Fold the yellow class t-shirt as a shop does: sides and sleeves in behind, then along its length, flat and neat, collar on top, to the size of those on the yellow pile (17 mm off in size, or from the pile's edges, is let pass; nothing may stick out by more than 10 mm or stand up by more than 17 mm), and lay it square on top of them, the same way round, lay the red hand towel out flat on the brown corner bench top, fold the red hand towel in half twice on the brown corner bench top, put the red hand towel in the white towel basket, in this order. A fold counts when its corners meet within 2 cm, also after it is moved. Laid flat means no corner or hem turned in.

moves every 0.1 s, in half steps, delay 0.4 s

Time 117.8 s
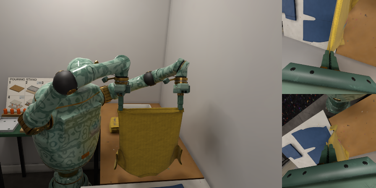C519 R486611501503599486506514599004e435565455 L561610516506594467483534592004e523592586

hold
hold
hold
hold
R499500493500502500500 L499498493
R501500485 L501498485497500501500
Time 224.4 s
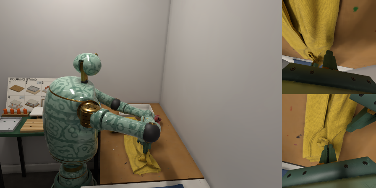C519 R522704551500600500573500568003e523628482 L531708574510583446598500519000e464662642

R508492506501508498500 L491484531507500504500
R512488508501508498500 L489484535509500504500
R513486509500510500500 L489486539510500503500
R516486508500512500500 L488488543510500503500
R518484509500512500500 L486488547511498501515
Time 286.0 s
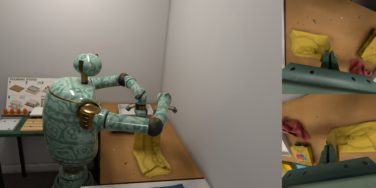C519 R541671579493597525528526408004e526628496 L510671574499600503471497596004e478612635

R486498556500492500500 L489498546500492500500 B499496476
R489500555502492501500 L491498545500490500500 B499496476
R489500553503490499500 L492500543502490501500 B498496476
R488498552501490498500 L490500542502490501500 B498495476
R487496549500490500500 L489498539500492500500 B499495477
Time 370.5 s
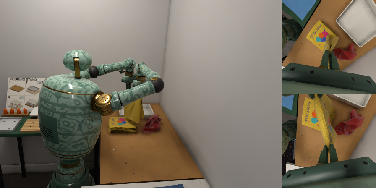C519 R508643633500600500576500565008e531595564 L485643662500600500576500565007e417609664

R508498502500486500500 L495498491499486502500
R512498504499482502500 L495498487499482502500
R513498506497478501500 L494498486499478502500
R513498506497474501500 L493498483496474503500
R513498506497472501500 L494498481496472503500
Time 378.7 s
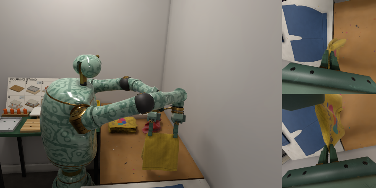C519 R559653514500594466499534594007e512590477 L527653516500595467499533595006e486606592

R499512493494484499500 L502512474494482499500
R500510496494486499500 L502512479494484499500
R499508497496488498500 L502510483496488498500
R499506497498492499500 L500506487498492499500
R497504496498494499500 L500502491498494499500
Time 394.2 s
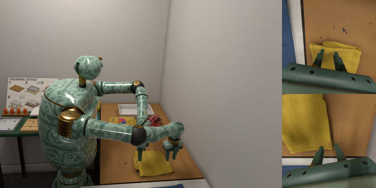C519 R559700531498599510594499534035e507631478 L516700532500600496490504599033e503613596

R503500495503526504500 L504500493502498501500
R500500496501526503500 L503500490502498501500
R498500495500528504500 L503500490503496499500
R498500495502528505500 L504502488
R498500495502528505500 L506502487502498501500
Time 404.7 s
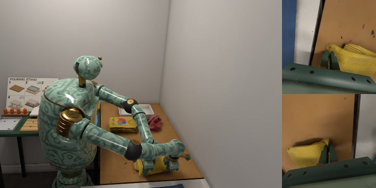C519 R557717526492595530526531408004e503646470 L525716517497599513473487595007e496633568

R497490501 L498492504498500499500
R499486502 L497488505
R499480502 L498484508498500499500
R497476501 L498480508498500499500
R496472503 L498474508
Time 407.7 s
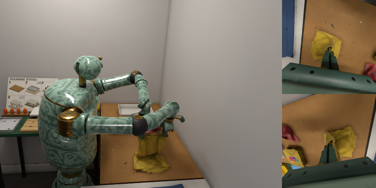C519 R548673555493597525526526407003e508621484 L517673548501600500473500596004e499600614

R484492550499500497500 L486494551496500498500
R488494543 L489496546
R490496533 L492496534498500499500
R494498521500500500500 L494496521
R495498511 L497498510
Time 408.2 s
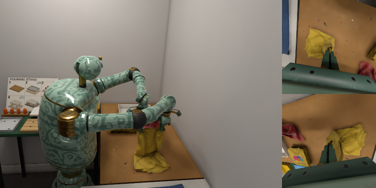C519 R545671568493597524526525407003e506619496 L513670561501600496473504596004e494598629

hold
hold
L498498499
hold
hold
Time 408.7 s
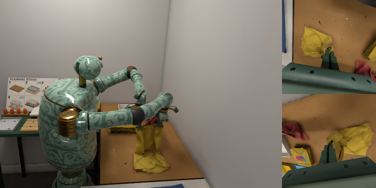C519 R542670576494597524526524407003e504618504 L511670569502600494473506596004e490599638

hold
hold
L498498499
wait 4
R501498498
R501498494 L500500496 B500500502
R501498489500502500500 L500500491498502499500 B500501504
R502500487 L501498489e506512496 B500501506
R502500483500504500500 L500498487500504500500e508506488 B500501507
R502500479 L500500482500504500500 B501502509
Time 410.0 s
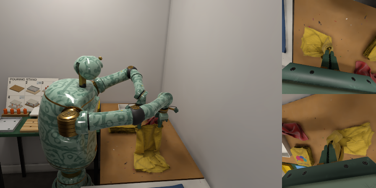C519 R542670576494597524526525407003e504618503 L511670569502600494473506596004e490598638

R503498472499504502500 L501500476498504499500 B501503511
R503498470499506502500 L503500475498506499500 B500503513
R505498467498508499500 L503498472500506500500 B500503515
R503498462500506500500 L502498470500506500500 B501503516
R505500458500506500500 L503498466498508499500 B501503517
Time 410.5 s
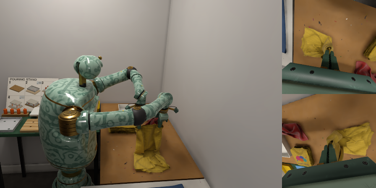C519 R542670575494597524527525407003e507618502 L511670568502600494473506596004e490599638

R508500457500508500500 L504500464497508501500 B501503519
R507498454500508500500 L504498464500508500500 B501504521
R506498452499508502500 L503498462500508500500 B501504521
R505500449499510502500 L503500459498510499500 B500504522
R507500445500510500500 L504500455498510499500 B500504523
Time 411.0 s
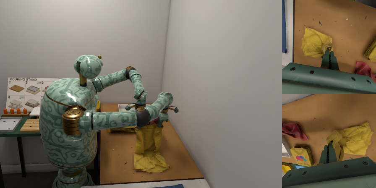C519 R542670575494597524526524407003e511618499 L511670568502600494474506596004e488599637

R507498445500510500500 L504498455498510499500 B501505523
R507498445500510500500 L504498455498510499500 B501505523
R509500446498510499500 L504500455500510500500 B501505524
R507500445497508501500 L503500454500510500500 B501504525
R506498443499510502500 L503498454498510499500 B501504525
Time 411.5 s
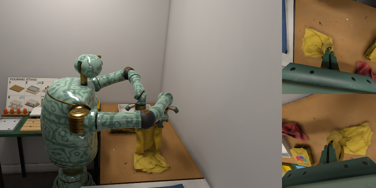C519 R542670575494597524526525407003e518618495 L511670568502600494474506596004e484600636

R507498445500510500500 L503498457498508499500 B501505524
R507500445500510500500 L504498455500508500500 B501505523
R508500448500508500500 L505500458500510500500 B501504523
R509498446500508500500 L505500458498510499500 B501504523
R508498448500510500500 L503498459498510499500 B501505522
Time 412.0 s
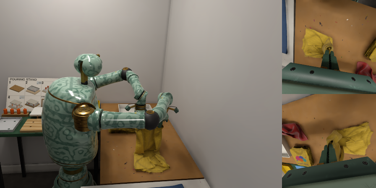C519 R542670575494597523525524406003e523618493 L511670568502600494474506596004e480601634

R505500453499510502500 L503498463498508499500 B501504520
R503500457497508501500 L503498463498508499500 B500504519
R506500456498506499500 L504500464500508500500 B500504519
R506498461500506500500 L503500468500506500500 B501503517
R503498466500506500500 L503498472498506499500 B501503515
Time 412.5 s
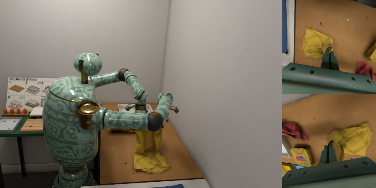C519 R543670575494597524525525406003e526619492 L511670568502600494474506596004e477602633

R505500467500506500500 L503498472498506499500 B501503514
R503500470500506500500 L501498476500504500500 B500502513
R501498476 L501500480500504500500 B500502511
R502498479500504500500 L502500483500504500500 B500502509
R503498486 L501498489 B501501507
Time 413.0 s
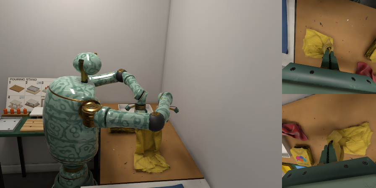C519 R543670575494597523526524406003e528619492 L511670568502600494474507596004e474604631

R501500489 L501498494 B500501505
R500500491500502500500 L501500494500502500500 B500501503
hold
hold
hold
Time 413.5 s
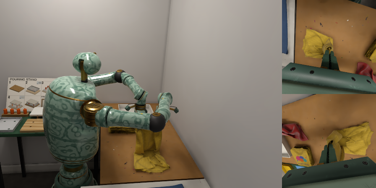C519 R543670575494597524525524406003e529619492 L511670568501600494474506596004e472604630

hold
hold
hold
hold
hold
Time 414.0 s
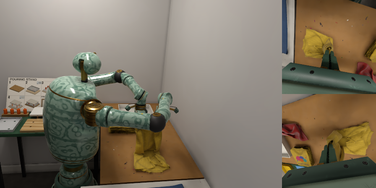C519 R542670575494597524525524406003e529619491 L511670568501600494474506596004e471605630

R496500507498500499500 L496500507
R495502515496500498500 L495502515498500499500
R493506528492500498500 L491506527496500498500
R490510538490500497500 L488508537495498497500
R489512546490500497500 L485510544494498499500
R487512549488498496500 L485512548494498499500
R487514549488498496500 L486514547494500499500
R486514547491500496500 L487514545494500499500
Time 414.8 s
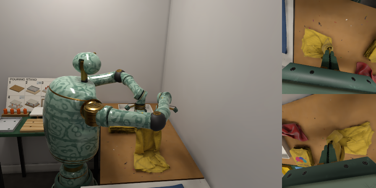C519 R542671578494598521525521406003e530619496 L510671571502600493474507596004e470605634

R487516540493500496500 L489516541495500497500
R490520538492500498500 L490518538493500496500
R490524538492500498500 L491522536492500498500
R488526537493500496500 L490526538492500498500
R488528537495500497500 L490528538492498498500
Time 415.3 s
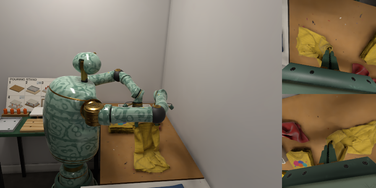C519 R538675591497599511527511404003e531618513 L506674583503599487473513595004e466608649

R489530535495500497500 L489530535492500498500
R490532533495500497500 L490532533495500497500
R490530533495500497500 L492532534496500498500
R490532533495500497500 L492534534496500498500
R490534533495500497500 L490534533496498498500
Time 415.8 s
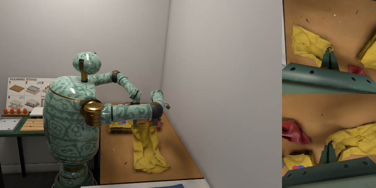C519 R535682602499600503527503404003e528621530 L503682594506598479473521594004e458617663

R491536531494500499500 L491536531496498498500
R489536530 L491538531496500498500
R490538529496500498500 L492538530
R491538527495500497500 L493538528498500499500
R493536523 L493536523
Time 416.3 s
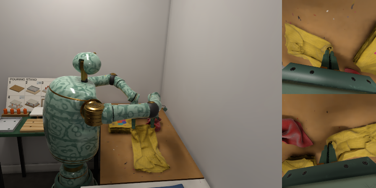C519 R533691610501600498527498404003e524624540 L501690603507597476474525593004e452623669

R495534520 L495534520
R496532516499500497500 L497532514
R496530513 L496530512
R496530512498500499500 L496530512
R497528510498500499500 L495530511
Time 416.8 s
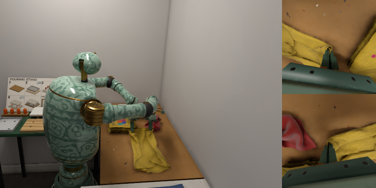C519 R531702618501600494527494404003e516632553 L498702611507596474474527593004e446632675

R496526509498500499500 L496528509498500499500
R496522507 L496522507
R497516505 L498516504
R498510504 L499510502
R500504500 L500504500
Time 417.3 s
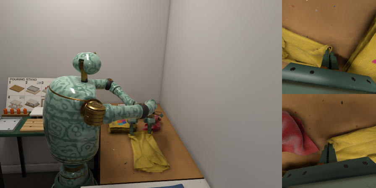C519 R530710621502600492527492404003e511636558 L497710614507596474474527593004e444636675

hold
R500500500
hold
hold
hold
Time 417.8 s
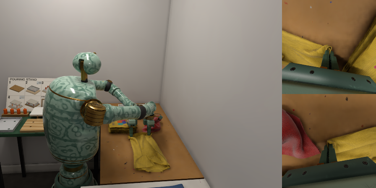C519 R529714623502600492527492404003e508639560 L497714615508596473474528593004e443639675

R498498504500500500510 L498500504500500500510
R496500507500500500513 L496502507500500500513
R496500507 L496502507
R497500505498500499504 L497502505500500500504
R497500505 L497500505
R496500507500500500500 L496500507
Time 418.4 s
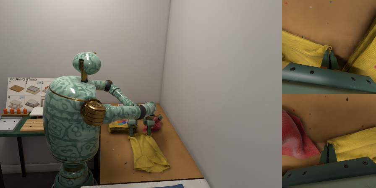C519 R529714623502600492527492404016e507639562 L497714616508596473474528593017e443639676

R499498506504500502500 L498500508506500501500
R498498508506500501500 L499500506510500503500
R496500507506500501500 L497498505516500504500
R496500507508500502500 L496498507520500505500
R497498505508500502500 L496498507518500504500
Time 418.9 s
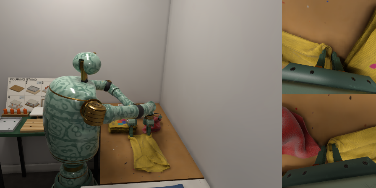C519 R529714625502600492527491404020e504640564 L496714618507596474474527593021e442639676

R498498504506500501500 L497500505513500504500
R497496505504500502500 L498498504
R497496505 L498496504
R498494504 L498494504
R499490502 L498490504
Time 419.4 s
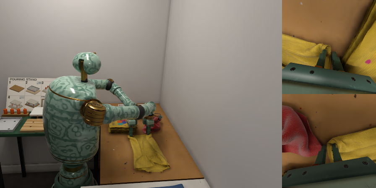C519 R528715627501600498527498404020e507640562 L496714620504599488473512596021e447635673

R500486500 L497488501
R498484499 L498484499
R499482497 L499480497
R500478496 L500478496
R500474496 L501476494
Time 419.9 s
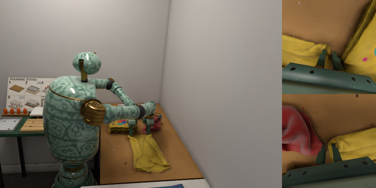C519 R528713628500600499527499404020e507639562 L496713621503599490473511596021e447633674

R500472496500500500503 L501472494502500501503
R503472490 L502470492
R504468484 L503468486
R504464478 L504466478
R505462476 L506464474
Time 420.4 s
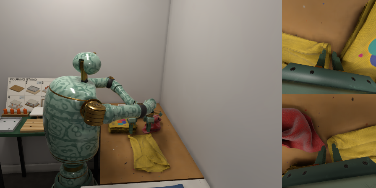C519 R528708628500600499527499404020e509636560 L496708620503599489473511596021e447630674

R505464471 L507464472500502500500
R504468473500500500503 L505468476500502500503
R505476480 L504474479
R503484486 L503482486
R499492493
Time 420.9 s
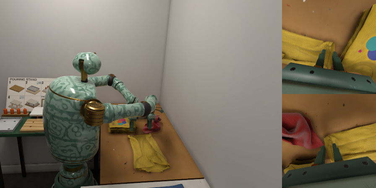C519 R529699623500600499527499404023e515630554 L497699616503599490473510596024e450625672

L499498497
R500498500
hold
hold
hold
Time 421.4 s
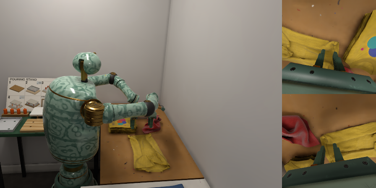C519 R530694619500600499527499404026e519627548 L498693611503600490474510596027e453621669

B500499496
B499497483
B497494465
B496491450
B496490441
B495489437
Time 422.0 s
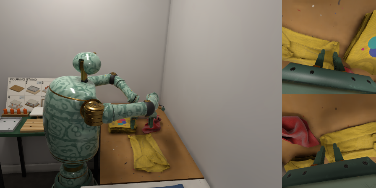C519 R531694618500600499526499403026e519626548 L499694610503599490474510596027e453621669

B495490442
B496492453
B498495466
B499497484
hold
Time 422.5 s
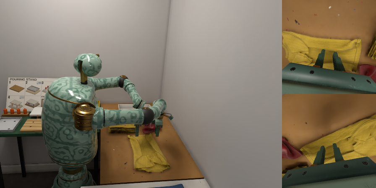C519 R542694586500600499506499400026e517626522 L509694585500599490494510599027e474621653

hold
hold
hold
R498500495
R498500490500498500500
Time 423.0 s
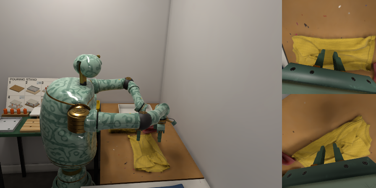C519 R544694573500600499498499400026e513626509 L511694575500599490502510599027e484621643

R495502482
R495504473502496501500
R494506463502494501500
R492506458502494501503
R492508454504494502500
